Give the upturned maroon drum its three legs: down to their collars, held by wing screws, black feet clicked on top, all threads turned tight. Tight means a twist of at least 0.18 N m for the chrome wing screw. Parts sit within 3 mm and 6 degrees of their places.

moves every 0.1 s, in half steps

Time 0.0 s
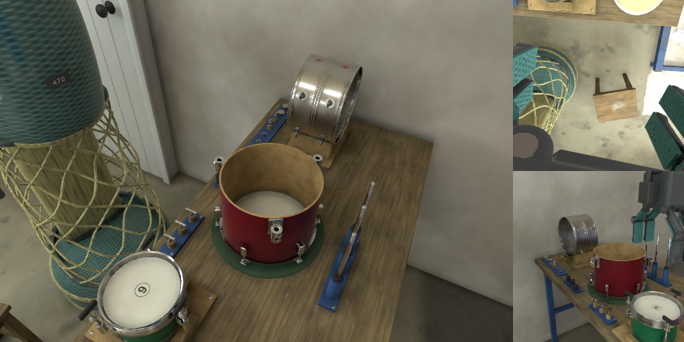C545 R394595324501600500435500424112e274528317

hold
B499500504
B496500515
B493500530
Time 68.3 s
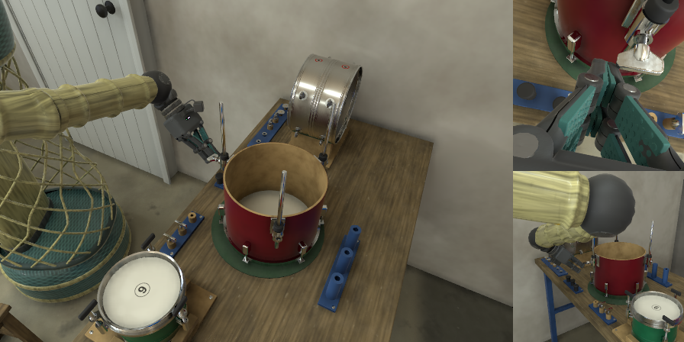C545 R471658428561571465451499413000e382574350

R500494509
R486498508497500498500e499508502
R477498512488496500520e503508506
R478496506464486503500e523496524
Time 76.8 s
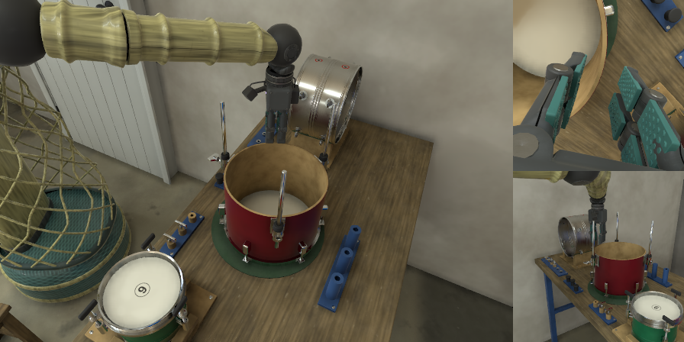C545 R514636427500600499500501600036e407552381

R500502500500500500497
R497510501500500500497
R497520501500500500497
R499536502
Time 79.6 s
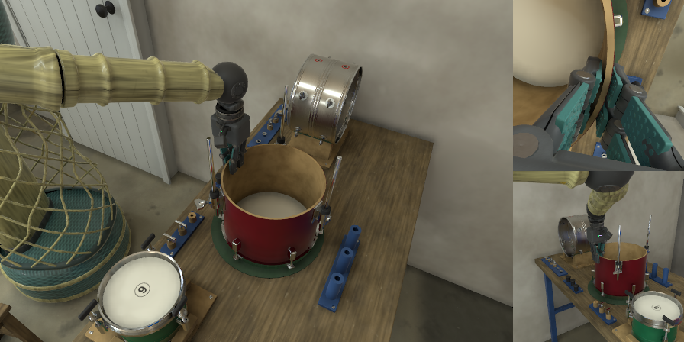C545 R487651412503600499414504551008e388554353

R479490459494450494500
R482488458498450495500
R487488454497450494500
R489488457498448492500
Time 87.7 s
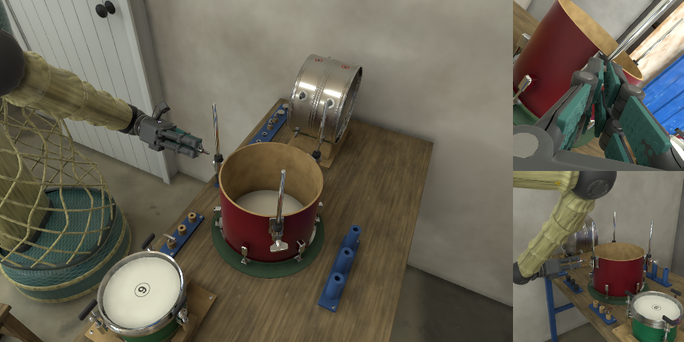C545 R460648425589502455460458419005e399559369

R500498504
hold
hold
R499506497
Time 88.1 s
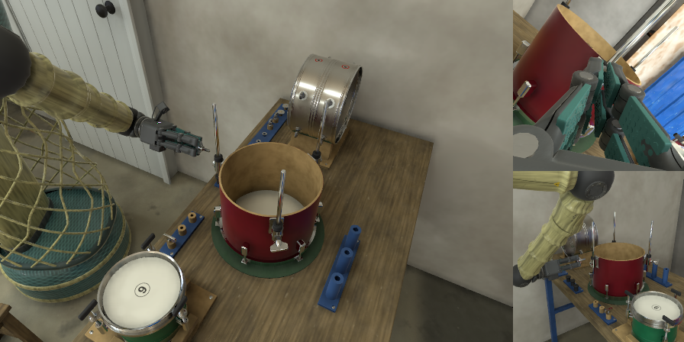C545 R460648425589500455459458419005e400560370

R499512493
R500518488
R501520487e493514492
R502518488499500502500
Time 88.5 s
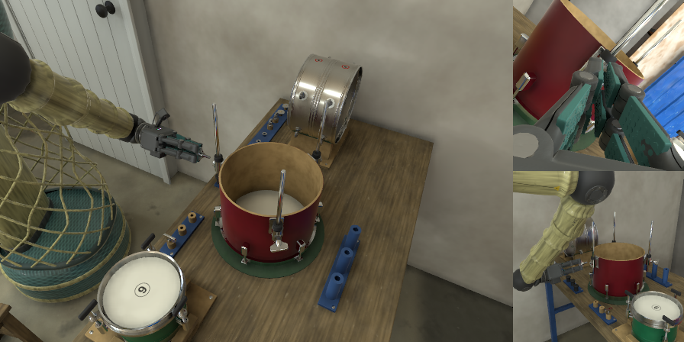C545 R460652422589500455459458419005e399562369

R504514489
R507508492
R507502495
hold
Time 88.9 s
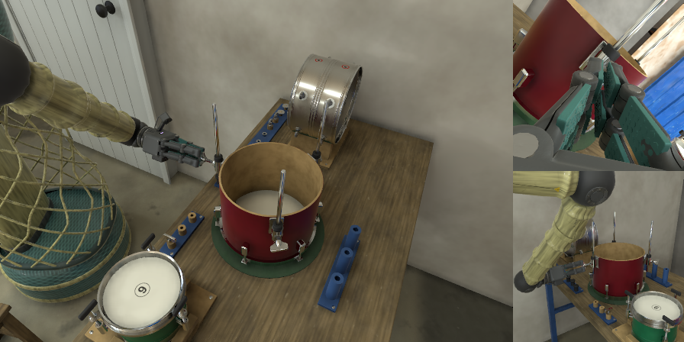C545 R462653421589500455459457419005e399563369

hold
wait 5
R500498500
R504498497
R506500497
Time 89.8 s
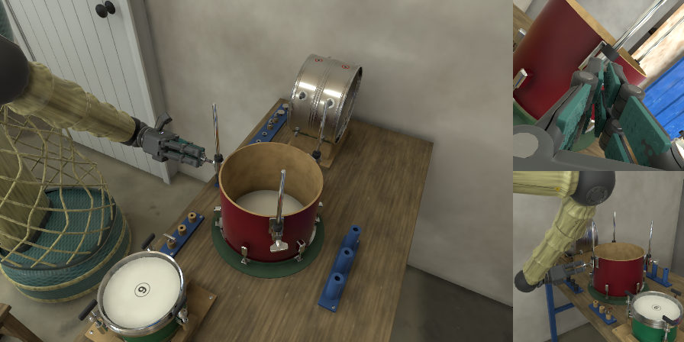C545 R462653420589500455459457419005e399563368

hold
R503500499
R503498499
R504498497
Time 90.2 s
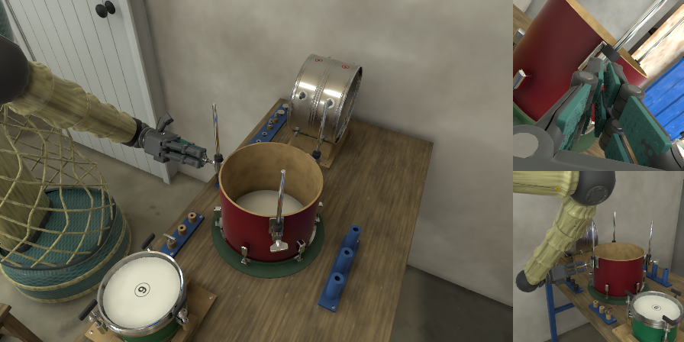C545 R463653420589500455459457419005e399562368

hold
R502500501
hold
hold
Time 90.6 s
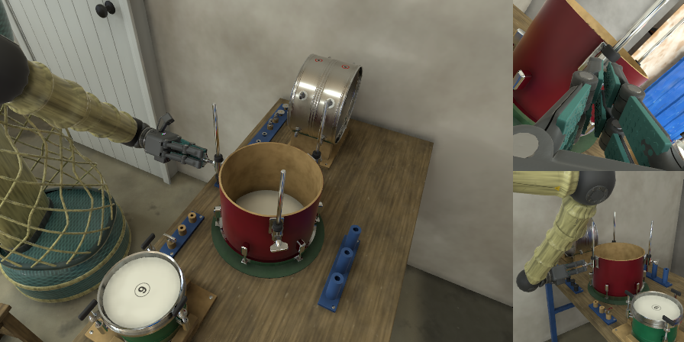C545 R464653420589500455459457419005e399562368

hold
R500498500
R503498499
R504500497
R503500499
hold
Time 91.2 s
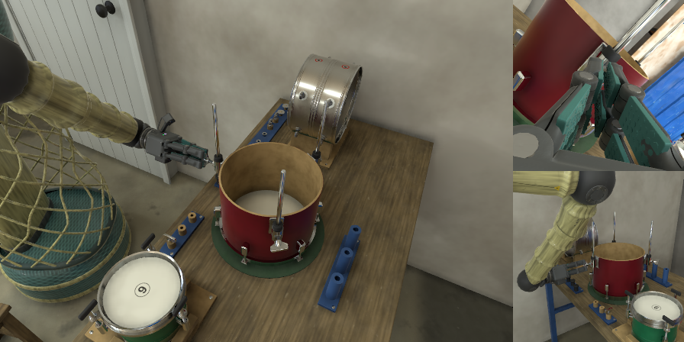C545 R464653419589500455459457419005e399562368

hold
hold
R503500499
R504500497
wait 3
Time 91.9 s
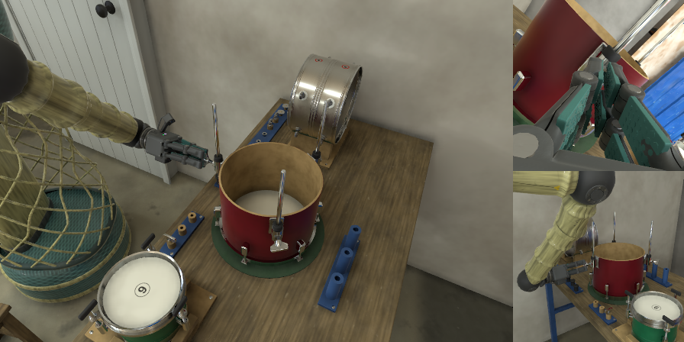C545 R464653419589500455459457419005e399562368

R500500500523500488500
R500500500549500474500
R500500500571500464500
R499500502583500457500e455554454
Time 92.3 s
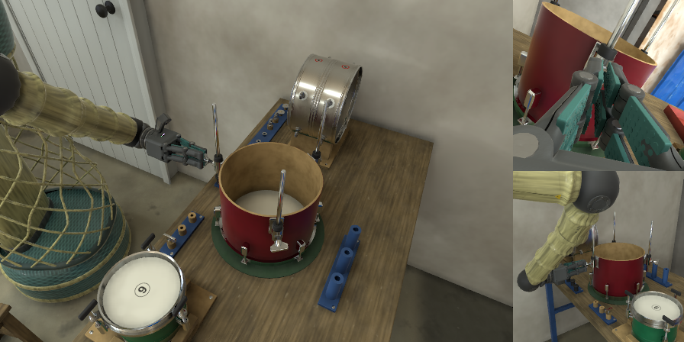C545 R464653419589500455455492411005e394567363

R499500502588502453500
R497500501590502454500
R499500502590500454500
R498500503591500452500e457552471
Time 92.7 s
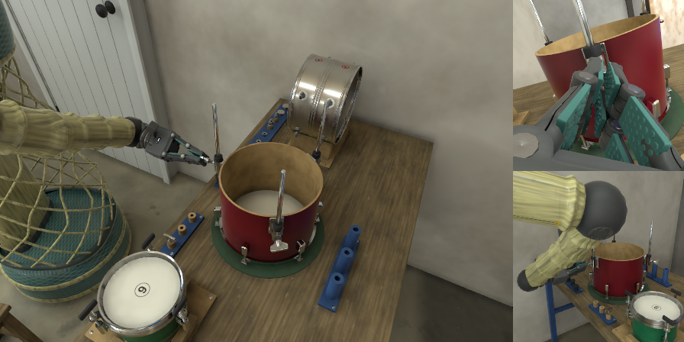C545 R464653419590500455465562430005e385579355

R498500503591502452500
R499498502587502455500e461552483
R498498503576502462500
R498500503560502470516
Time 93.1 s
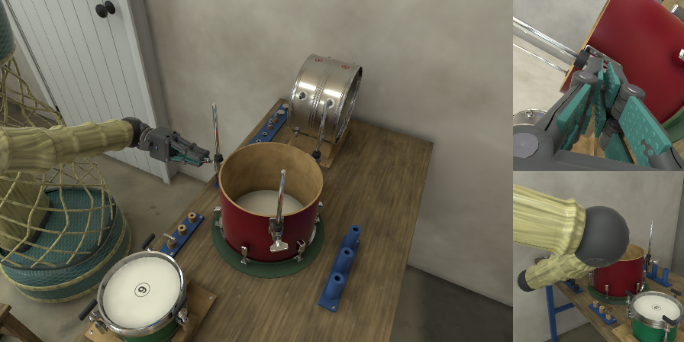C545 R464653419590500456492598484005e376589350

R498500503533502482500
R496500503510502494500
hold
R496498503
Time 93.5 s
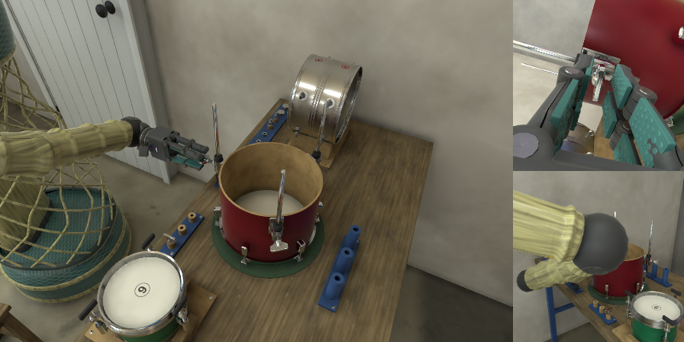C545 R464653419589500455500600499022e375591350

R487498507
R477498512495498504522
R474496513480488523500
R480492512461478545500e488444464
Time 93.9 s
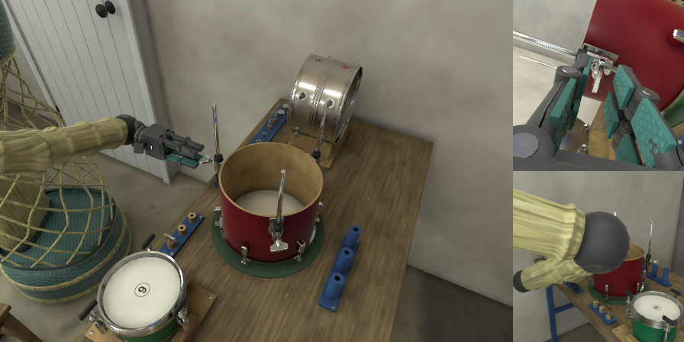C545 R460653421591504458492599492034e375588348

R485490506448470560500
R489490503442464571500
R493490501439464573500
R494490499438464575500e509396484
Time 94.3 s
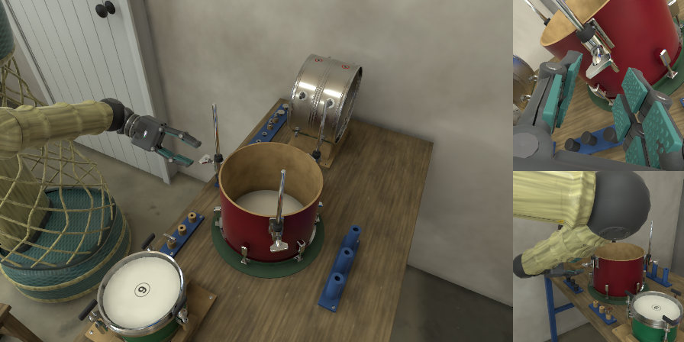C545 R457651422590534473456573447044e374569341

R497488498438462575500e517396498
R497488496440464574500e529400514
R499488497448470565500
R499490497460476551500
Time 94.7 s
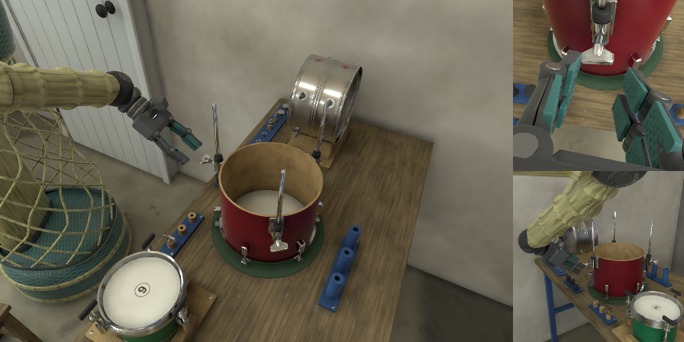C545 R456649421570565471451515414044e379548343

R500494500476488530500
hold
R500500500
R501498498500500500500
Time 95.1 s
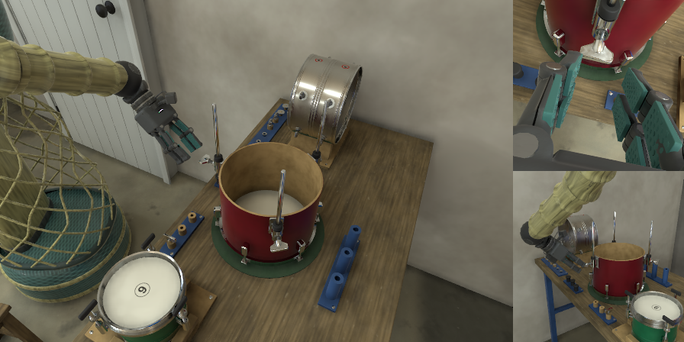C545 R456648421563570468455500411044e382543346

R500498500500500500460
R502500501500500500460
R507500499500500500460
R512502495500500500470
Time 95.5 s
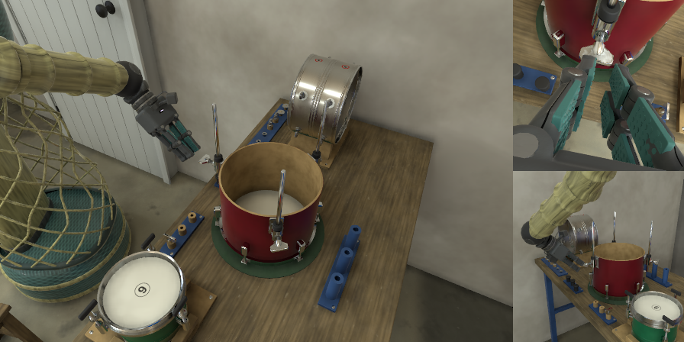C545 R457648421563571468455500411005e382543346

R516500493
R518500492
R515500490
R500508479
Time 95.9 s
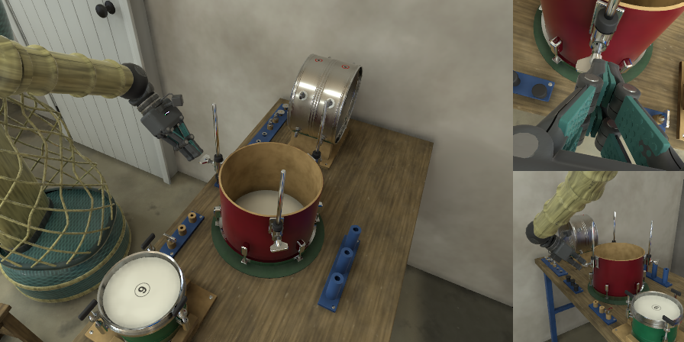C545 R461649419563571468455499411000e382542346

R488516468e478510478
R489532475e485520485
R495544493
R504548509
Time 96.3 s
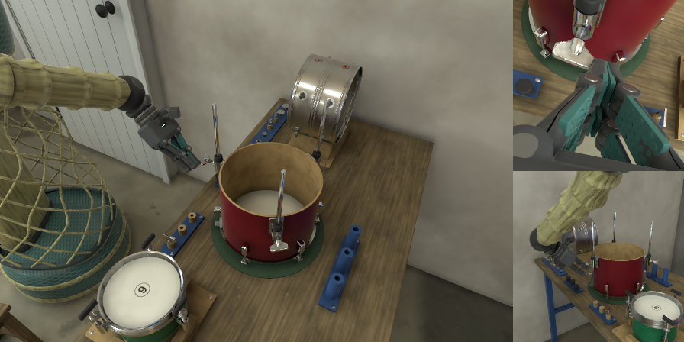C545 R459655414563571468455500411000e380546344

R511540522
R517524535e529520530
R521506544e532512534
R522492547e530504533
